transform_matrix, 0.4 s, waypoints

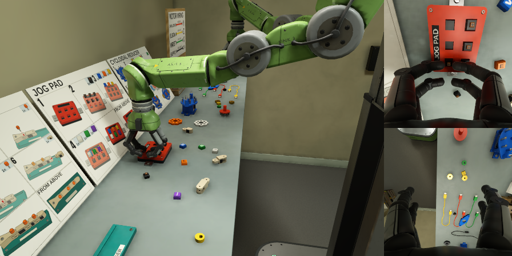R 376 -513 206, 0 0 -100, 99 12 0, 126, tips 18 -74 147, 18 74 147, -18 74 147, -18 -74 147. L 605 113 25, -1 0 -100, -100 0 1, 12, tips 18 15 131, 18 -14 130, -18 -14 130, -18 14 130. Base. Camera 313 840 445, 18 -90 -40, -98 -20 -1
right matrix: -0.119 0.993 -0.002 0.376 0.993 0.119 0.002 -0.513 0.002 -0.001 -1.000 0.206; gripper: 0.126; thumb: 0.018 -0.074 0.147; index: 0.018 0.074 0.147; middle: -0.018 0.074 0.147; ring: -0.018 -0.074 0.147
left matrix: 0.001 -1.000 -0.007 0.605 -1.000 -0.001 -0.004 0.113 0.004 0.007 -1.000 0.025; gripper: 0.012; thumb: 0.018 0.015 0.131; index: 0.018 -0.014 0.130; middle: -0.018 -0.014 0.130; ring: -0.018 0.014 0.130
base: 0.000 0.000 0.000

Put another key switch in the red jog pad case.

right matrix: -0.119 0.993 -0.002 0.376 0.993 0.119 0.001 -0.513 0.001 -0.002 -1.000 0.206
left matrix: -0.098 -0.995 0.000 0.603 -0.995 0.098 -0.001 0.132 0.001 0.000 -1.000 0.062; gripper: 0.018; thumb: 0.018 0.018 0.131; index: 0.018 -0.017 0.130; middle: -0.018 -0.017 0.130; ring: -0.018 0.017 0.130
